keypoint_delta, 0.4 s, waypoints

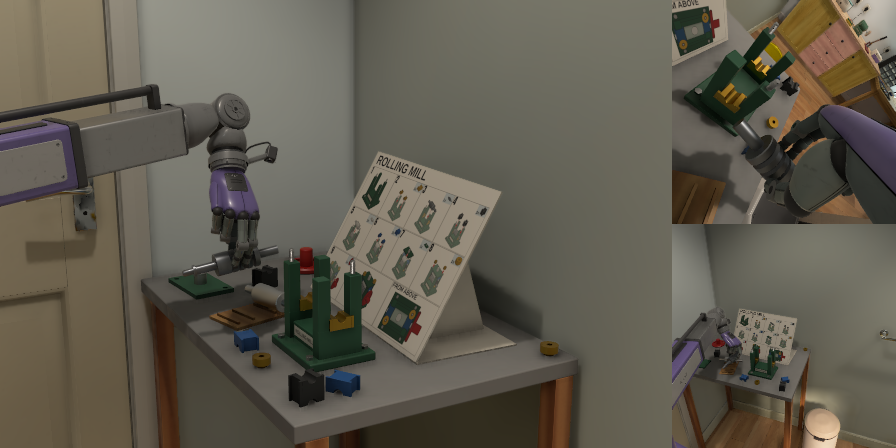R -165 414 1436, -18 98 4, 39 10 -91, 31, tips 15 28 122, 23 74 123, 6 73 124, -8 29 64, -17 31 56. Base. Camera 555, 0 25 97, 100 1 0

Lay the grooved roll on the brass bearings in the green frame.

R504480502513506448519495485t500530487i499489499m498476490r500500499l500500501
